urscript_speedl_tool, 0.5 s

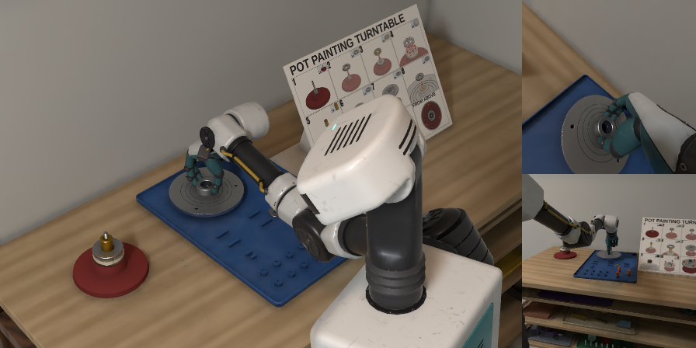R -117 1150 1434, 0 100 -1, -75 1 66, 33, tips 15 22 124, 24 70 125, 7 70 125, -10 40 61, -21 40 55. Base. Camera 1930, 0 62 79, 100 0 0

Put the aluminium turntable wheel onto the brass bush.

speedl(in_tool([0.001, 0.000, -0.051, 0.00, 0.00, 0.00]), a=5)
rq_move(205)
set_thumb([0.000, 0.000, 0.000])
set_index([0.000, 0.000, 0.000])
set_middle([0.000, 0.000, 0.000])
set_ring([0.000, 0.002, -0.007])
set_little([-0.001, 0.000, -0.004])
set_base([0.000, 0.000, 0.000])
